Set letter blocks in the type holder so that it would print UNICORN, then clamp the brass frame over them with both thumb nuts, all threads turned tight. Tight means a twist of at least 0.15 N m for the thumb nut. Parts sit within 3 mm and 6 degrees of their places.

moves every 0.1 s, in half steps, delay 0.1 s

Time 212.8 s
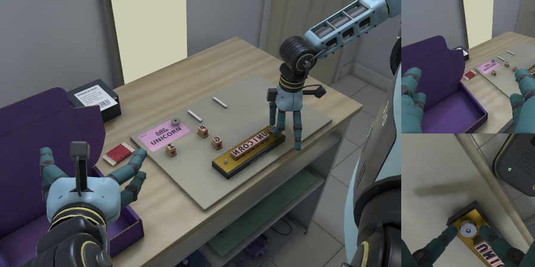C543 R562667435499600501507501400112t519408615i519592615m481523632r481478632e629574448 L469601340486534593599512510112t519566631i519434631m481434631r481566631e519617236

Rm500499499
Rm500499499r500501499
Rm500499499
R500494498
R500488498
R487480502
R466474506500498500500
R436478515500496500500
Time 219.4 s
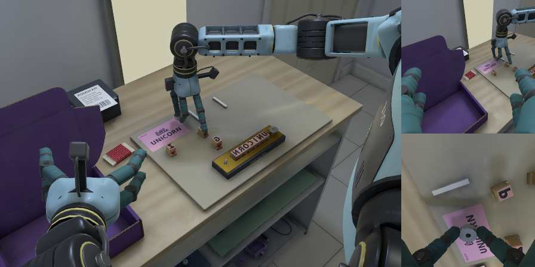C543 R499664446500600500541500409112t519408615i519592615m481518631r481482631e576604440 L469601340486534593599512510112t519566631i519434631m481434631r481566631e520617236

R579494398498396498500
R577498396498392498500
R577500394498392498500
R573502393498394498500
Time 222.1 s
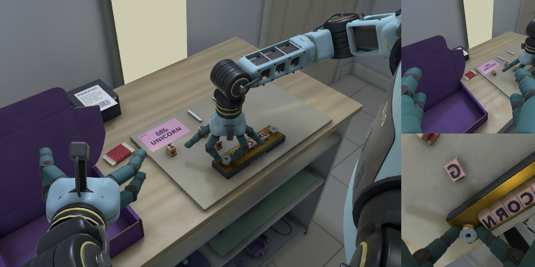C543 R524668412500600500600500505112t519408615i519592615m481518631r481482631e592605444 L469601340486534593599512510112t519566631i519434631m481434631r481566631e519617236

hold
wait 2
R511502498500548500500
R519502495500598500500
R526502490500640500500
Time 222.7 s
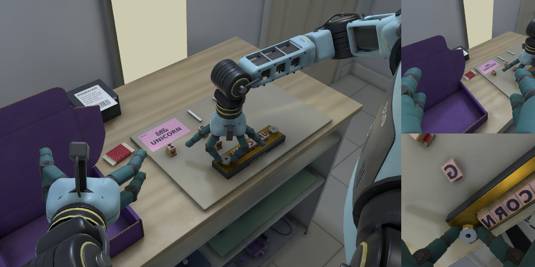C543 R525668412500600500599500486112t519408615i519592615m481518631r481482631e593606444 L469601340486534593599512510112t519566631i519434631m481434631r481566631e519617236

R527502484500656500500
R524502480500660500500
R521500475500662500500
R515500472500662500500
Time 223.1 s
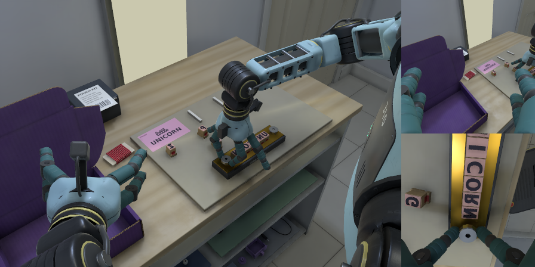C543 R528668410500600500563500422112t519408615i519592615m481518631r481482631e596608443 L469601340486534593599512510112t519566631i519434631m481434631r481566631e519617236

R509500471500656500500
R504502478498614500500
R502502488498566500500
hold
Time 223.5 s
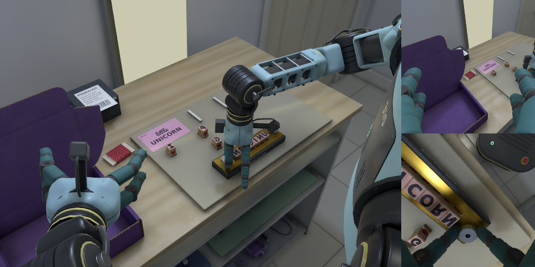C543 R529668406499600500488499401112t519408615i519592615m481518631r481482631e598614440 L469601340486534593599512510112t519566631i519434631m481434631r481566631e519617236

R502500498
R502500498
hold
hold
Rm500507500r500495500
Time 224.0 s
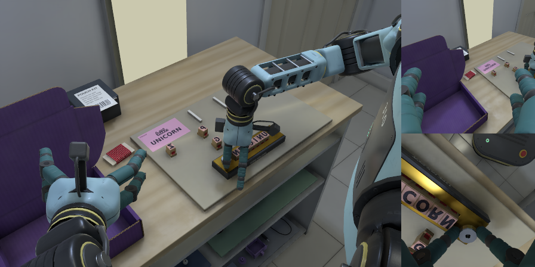C543 R529668406500600499484499401112t519408615i519592615m481518631r481482631e598614440 L469601340486534593599512510112t519566631i519434631m481434631r481566631e519617236

Rm500508500r500492500
Rm500508499r500491500
Rm500505500r500491500
Rm500499500
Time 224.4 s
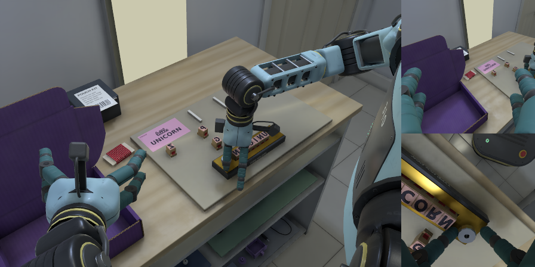C543 R529668405500600499485499401112t519408615i519592615m481525630r481478630e598614439 L469601340486534593599512510112t519566631i519434631m481434631r481566631e519617236

Rr500493502
Rm500497500r500496502
Rr500500502
Rr500502502
Rr500503502
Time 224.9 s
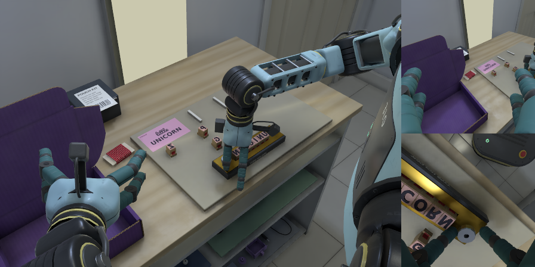C543 R529668405500600499485499401112t519408615i519592615m481523630r481479631e598614439 L469601340486534593599512510112t519566631i519434631m481434631r481566631e519617236

Rr500503501
Rr500501500
Rr500499499
Rr500497498
R502494498r500497499
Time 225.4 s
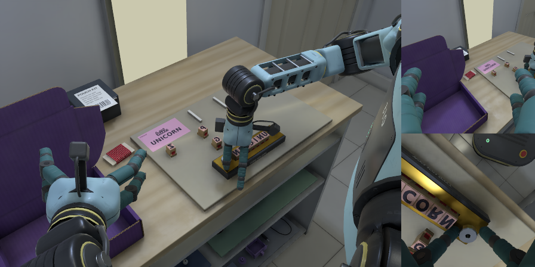C543 R529668406500600499485499401112t519408615i519592615m481523630r481480632e598614440 L469601340486534593599512510112t519566631i519434631m481434631r481566631e519617236

R502482500502500500500r500497499
R501474504502476500500r500496500
R500474510502434500500
R499482516500394498500r500500501
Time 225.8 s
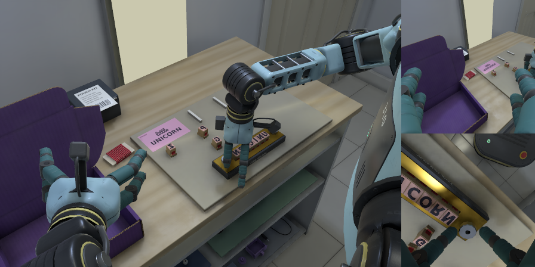C543 R529666406499600500490500400112t519408615i519592615m481523630r481477630e598613440 L469601340486534593599512510112t519566631i519434631m481434631r481566631e519617236

R495490519500370500500m500500501
R492496521500360500500
R488498520500358500500r500501500
R485498516500356500500
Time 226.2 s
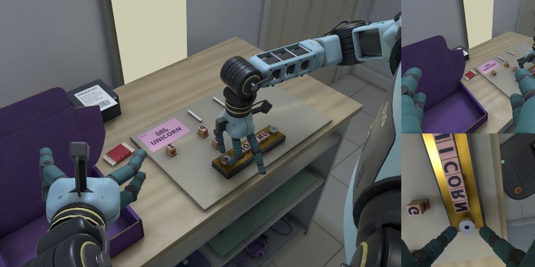C543 R528664409500600500556500417112t519408615i519592615m481523631r481477631e597609443 L469601340486534593599512510112t519566631i519434631m481434631r481566631e519617236

R482498513500356500500
R480498509500356500500
R477498504500356500500
R478498498500356500500
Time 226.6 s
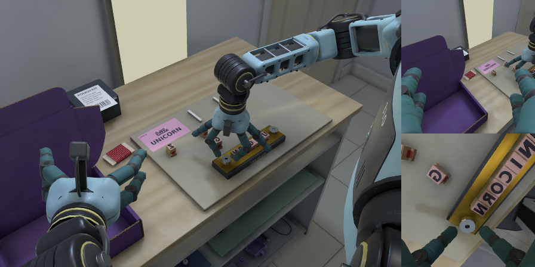C543 R525664411501600500598499482112t519408615i519592615m481523631r481478631e594605444 L469601340486534593599512510112t519566631i519434631m481434631r481566631e519617236

R479498494500354500500
R481500491500354502500
R482500487500354502500
R485500483500356502500
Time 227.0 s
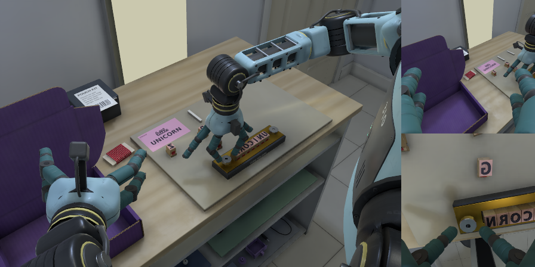C543 R521664410501600500582499558112t519408615i519592615m481523631r481478631e589603445 L469601340486534593599512510112t519566631i519434631m481434631r481566631e519617236

R489498482500356500500
R494498479500356500500
R498498477500356500500
R502498476498356500500
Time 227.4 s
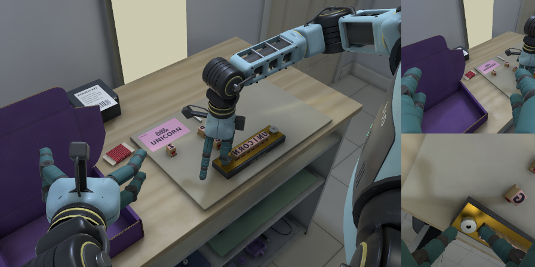C543 R519664407500600501516499599112t519408615i519592615m481523631r481478631e586601445 L469601340486534593599512510112t519566631i519434631m481434631r481566631e519617236

R506500477498356500500
R510498479500356500500
R513500482500356500500
R519498485500356500500
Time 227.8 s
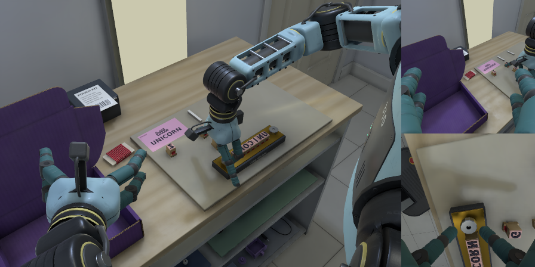C543 R520664404500600501441500581112t519408615i519592615m481523631r481478631e583599445 L469601340486534593599512510112t519566631i519434631m481434631r481566631e519617236

R520500487498356500500
R523500494498356500500
R523502498500356500500
R520506499500380500500
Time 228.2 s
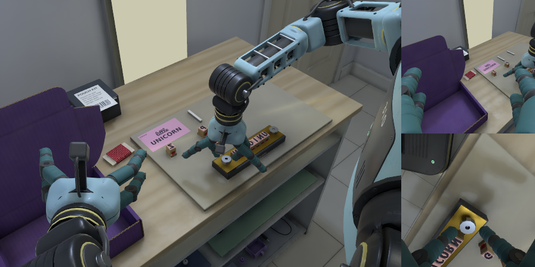C543 R523664402500600500400500504112t519408615i519592615m481523631r481478631e584596447 L469601340486534593599512510112t519566631i519434631m481434631r481566631e519617236

R514510500500422498500
R508510499500462498500
R504508501
R502504500500496500500
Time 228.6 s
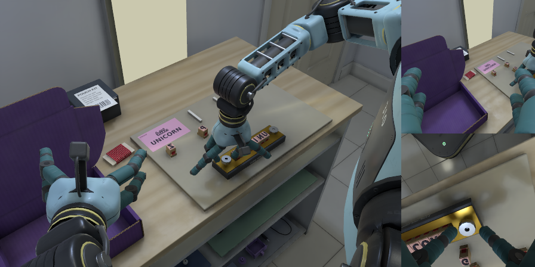C543 R525665402500600500404500471112t519408615i519592615m481523631r481478631e584595447 L469601340486534593599512510112t519566631i519434631m481434631r481566631e519617236

hold
hold
Rr500499500
Rm500495500
Rm500497501r500503501
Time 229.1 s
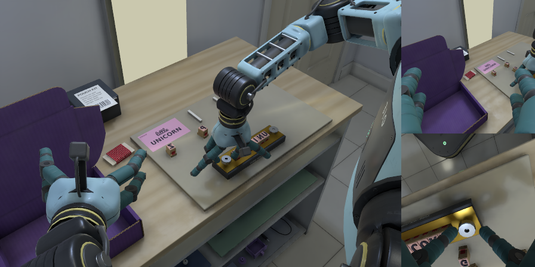C543 R525666402500600500405500470112t519408615i519592615m481523631r481478631e584595447 L469601340486534593599512510112t519566631i519434631m481434631r481566631e519617236

Rm500497501
Rm500497501
Rm500496501
Rm500496500
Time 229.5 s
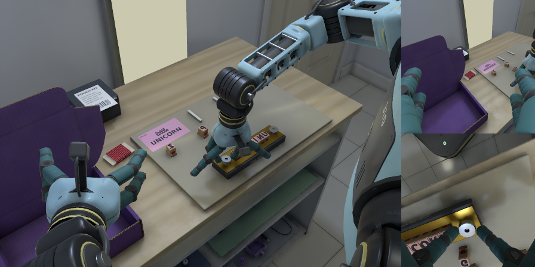C543 R525666402500600500405500470112t519408615i519592615m481519632r481480632e584595447 L469601340486534593599512510112t519566631i519434631m481434631r481566631e519617236

Rm500495500
Rm500494499
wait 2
R496500499500548500500m500496499r500502500
R488500500500596500500
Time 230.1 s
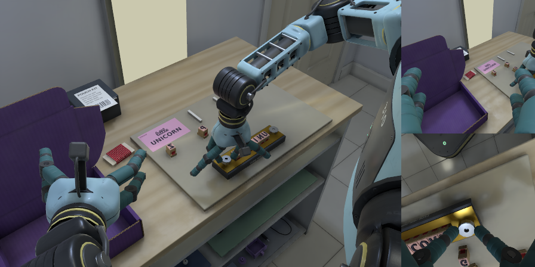C543 R525666402500600500404500471112t519408615i519592615m481516633r481479632e584595447 L469601340486534593599512510112t519566631i519434631m481434631r481566631e519617236

R481500503500636500500
R478500508500652500500
R482502513500656500500
R483500517500658500500
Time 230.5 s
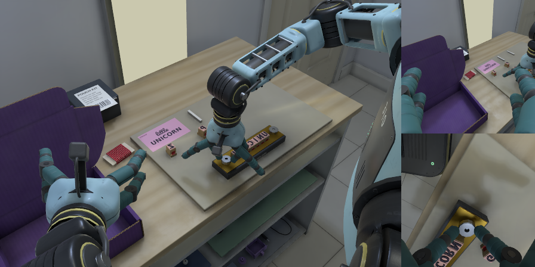C543 R521666403501600500413501549112t519408615i519592615m481516633r481480632e583598445 L469601340486534593599512510112t519566631i519434631m481434631r481566631e519617236

R488500520500658502500
R492500523500658502500
R498500524500658502500
R504502525500658500500
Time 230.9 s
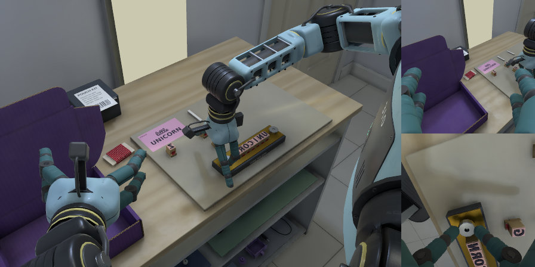C543 R519666406500600499470501595112t519408615i519592615m481516633r481480632e584600445 L469601340486534593599512510112t519566631i519434631m481434631r481566631e519617236

R510502524500658500500
R514502523500658500500
R519500520500658500500
R522500516500658500500
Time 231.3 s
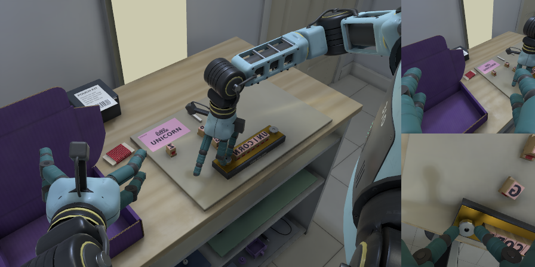C543 R520666410500600499554501584112t519408615i519592615m481515633r481480632e588603445 L469601340486534593599512510112t519566631i519434631m481434631r481566631e519617236

R525500510500658500500
R526500504500658500500
R527502499500658500500
R527502495500656498500
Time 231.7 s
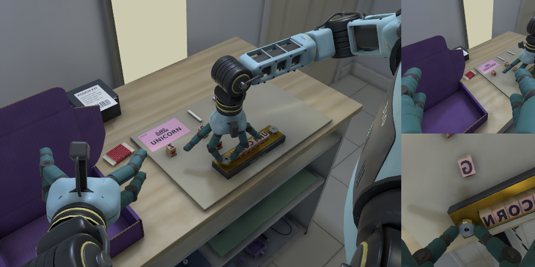C543 R524666411499600499599501514112t519408615i519592615m481515633r481480633e593605445 L469601340486534593599512510112t519566631i519434631m481434631r481566631e519617236

R524502490500656498500e517514493
R521500485500658498500
R518500481500658500500
R514500476500658500500
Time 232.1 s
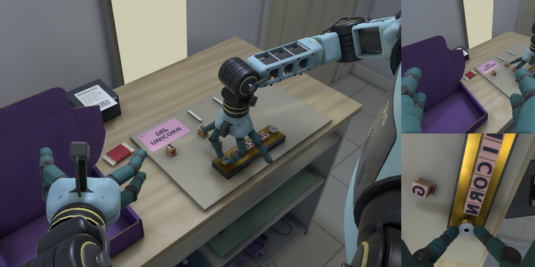C543 R527666410500600500575500433112t519408615i519592615m481515633r481480633e596607444 L469601340486534593599512510112t519566631i519434631m481434631r481566631e519617236

R508500475500658500500
R502500474500658498500
R496500475500658500500
R494502477500650500500
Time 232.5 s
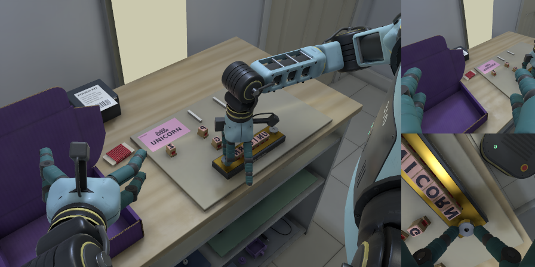C543 R529666406500600500498500400112t519408615i519592615m481515633r481480633e597612441 L469601340486534593599512510112t519566631i519434631m481434631r481566631e520616236

R495502485500610500500
R497502491
hold
hold
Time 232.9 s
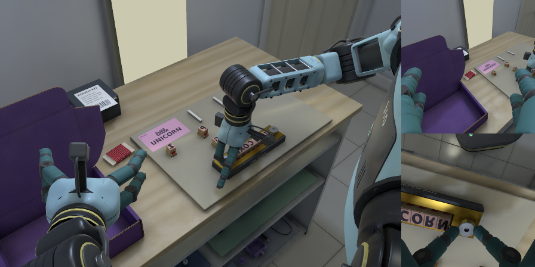C543 R527666403500600500443500418112t519408615i519592615m481515633r481480632e596618436 L469601340486534593599512510112t519566631i519434631m481434631r481566631e520616236

R502502500500502500500
hold
hold
hold
Rm500503500r500497499
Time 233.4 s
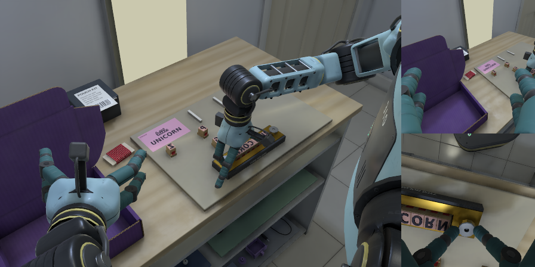C543 R527666403500600501441500419112t519408615i519592615m481515633r481480632e596618436 L469601340486534593599512510112t519566631i519434631m481434631r481566631e520616236

Rm500503499
Rm500503499
R502500500m500503499r500497499
Rm500505500r500497499
Rm500504501
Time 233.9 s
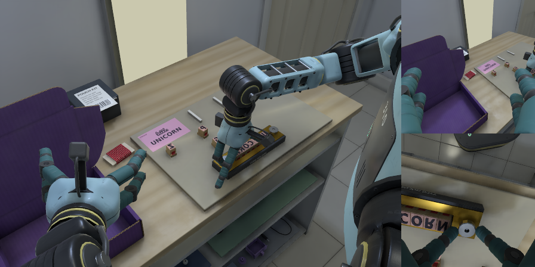C543 R527666403500600500442500419112t519408615i519592615m481518632r481479631e596618436 L469601340486534593599512510112t519566631i519434631m481434631r481566631e520617236

Rm500502501
Rr500498501
Rr500501501
Rr500503501
Rr500503501
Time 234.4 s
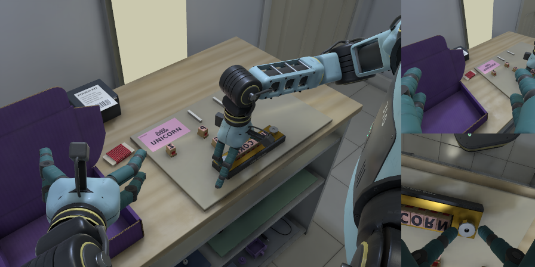C543 R527666403500600500442500419112t519408615i519592615m481521633r481478630e596618436 L469601340486534593599512510112t519566631i519434631m481434631r481566631e520616236

Rr500502501
Rr500499500
Rr500498500
R502496498r500497499
R502490500
R504486503500476500500r500499500
